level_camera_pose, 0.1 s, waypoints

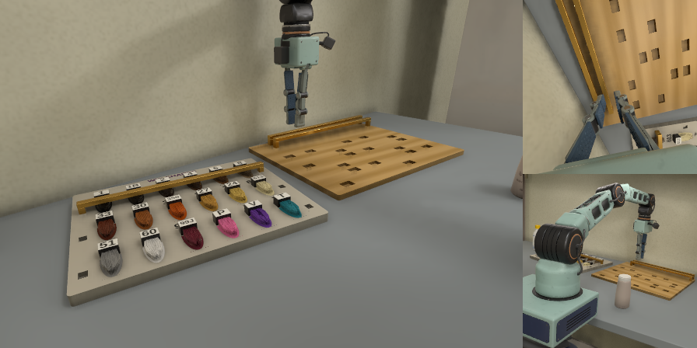R 77 191 788, 0 100 0, 51 0 -86, 22. Base. Camera 275, -1 40 92, 100 4 0
R519548447500600500551500414022 B500500500

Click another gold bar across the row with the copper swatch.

B500475500
